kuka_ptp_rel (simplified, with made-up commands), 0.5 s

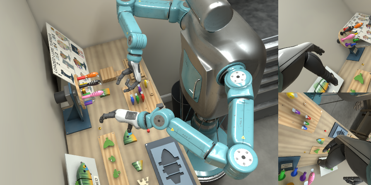R joints 102 32 -88 123 71 -66 -58, 459 -31 225, 82 6 -56, -46 64 -61, 19, tips 16 23 124, 15 71 125, 6 43 74. L joints 83 67 -73 124 47 -39 44, 535 186 264, 45 -25 -86, -74 43 -51, 96, tips 15 12 123, 21 -106 124, 4 -106 125. Torso joints 332. Base. Camera 550 783 1182, -13 -61 -78, -95 29 -8

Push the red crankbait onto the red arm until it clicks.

R: PTP_REL {A1 2.17, A2 -8.67, A3 -1.41, A4 -13.37, A5 23.50, A6 -14.99, A7 -25.88}
R: GRIP(19.4)
L: PTP_REL {A1 0.01, A2 -0.04, A3 0.01, A4 0.02, A5 -0.04, A6 -0.07, A7 0.04}
